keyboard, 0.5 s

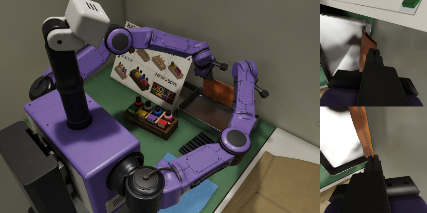R 362 889 966, 30 88 36, 56 -47 69, 5. L 215 888 1088, 30 88 37, 55 -47 69, 5. Base. Camera 1062, 0 70 71, 100 0 0

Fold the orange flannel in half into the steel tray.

R> d3 f32 w5 x1 L> d3 f31 w4 x1
